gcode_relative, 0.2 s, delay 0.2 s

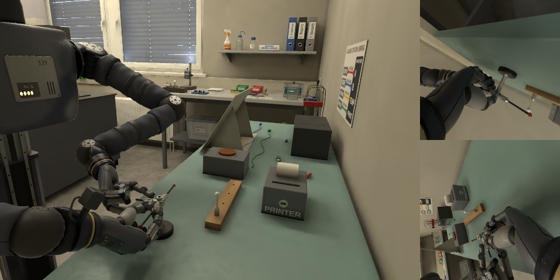R 532 -45 929, -15 99 0, 70 11 -71, 4, tips 14 36 124, 24 54 125, 6 57 124, -10 43 56, -22 42 51. L 493 -17 929, 97 24 1, -20 79 58, 10, tips 15 -34 124, 24 -59 126, 5 -59 125, -10 -41 57, -22 -40 52. Camera 853 -439 1244, -41 86 -29, 90 44 2

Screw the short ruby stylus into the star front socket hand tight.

T1 G91 G1 X0.0 Y0.0 Z0.0 A0.0 B0.0 C0.0 S0.0
T2 G91 G1 X-0.7 Y0.0 Z0.4 A-19.2 B-4.7 C0.2 S0.0
T2 M100 (thumb) -0.2 -3.8 1.0
T2 M100 (index) 0.1 2.8 -0.9
T2 M100 (middle) 1.0 2.6 1.0
T2 M100 (ring) 0.1 1.0 9.0
T2 M100 (little) 0.2 1.3 8.4
